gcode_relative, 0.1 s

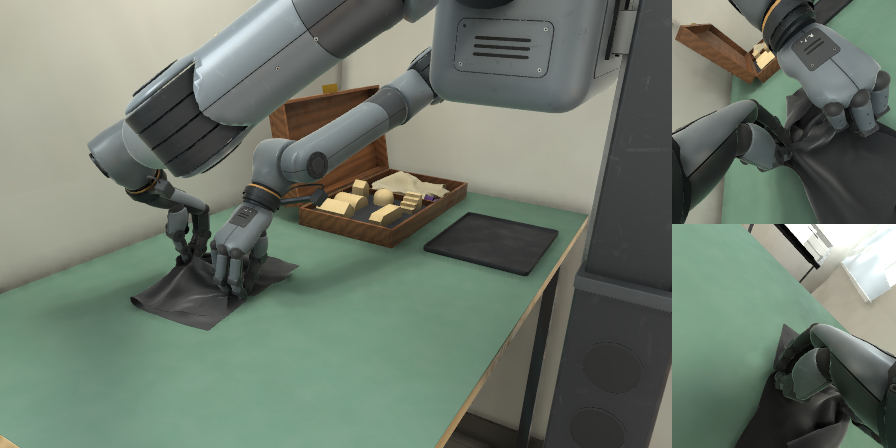R 434 89 794, 5 0 -100, 3 100 1, 0, tips 18 39 119, 24 56 122, 6 55 121, -13 41 62. L 549 92 829, -1 -1 -100, 3 100 -1, 0, tips 17 -42 122, 24 -57 124, 6 -54 123, -14 -43 57. Base. Camera -128 745 1224, 48 -81 -34, -85 -52 4

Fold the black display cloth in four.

T1 M100 (thumb) 0.0 -3.1 1.2
T1 M100 (index) 0.0 1.8 0.2
T1 M100 (ring) 0.0 0.0 -1.6
